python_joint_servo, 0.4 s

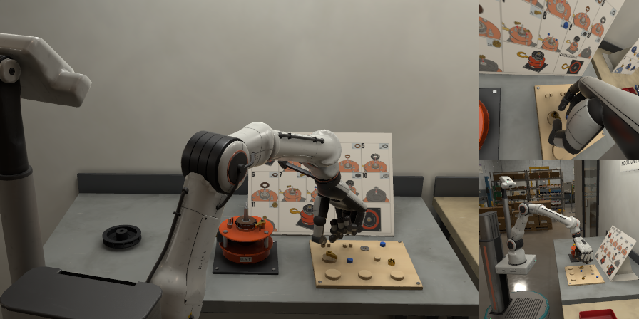R joints 19 22 87 -24 57 -3, 659 -215 876, -24 6 -97, 85 -46 -25, 11, tips 25 44 155, 25 90 156, 9 61 106, -14 57 94, -30 56 84. Torso joints 357. Base. Camera -734 -374 1648, 90 26 -36, 27 -96 0
arm.servo_j([0.338, 0.384, 1.520, -0.411, 0.998, -0.058])
arm.gripper.move(0.011)
arm.move_thumb(0.025, 0.044, 0.155)
arm.move_index(0.025, 0.090, 0.156)
arm.move_middle(0.009, 0.061, 0.106)
arm.move_ring(-0.014, 0.057, 0.094)
arm.move_little(-0.030, 0.056, 0.084)
torso.move(0.357)
base.move(0.000, 0.000, 0.000)

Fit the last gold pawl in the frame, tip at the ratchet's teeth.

arm.servo_j([0.272, 0.330, 1.618, -0.650, 0.951, 0.450])
arm.gripper.move(0.010)
arm.move_thumb(0.024, 0.044, 0.154)
arm.move_index(0.025, 0.090, 0.157)
arm.move_middle(0.008, 0.062, 0.106)
